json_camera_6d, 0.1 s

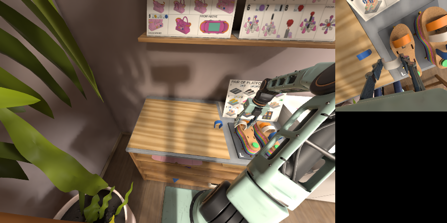R 476 79 728, -1 69 72, 95 23 -21, 60. Base. Camera 714, 0 -70 -72
{"arm": {"position": [0.476, 0.079, 0.728], "rotation": [0.317, -0.682, 0.659, 0.948, 0.233, -0.215], "gripper": 0.060}, "base": [0.000, 0.000, 0.000]}

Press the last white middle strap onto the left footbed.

{"arm": {"position": [0.516, 0.085, 0.727], "rotation": [0.182, -0.708, 0.682, 0.983, 0.130, -0.127], "gripper": 0.051}, "base": [0.000, 0.000, 0.000]}
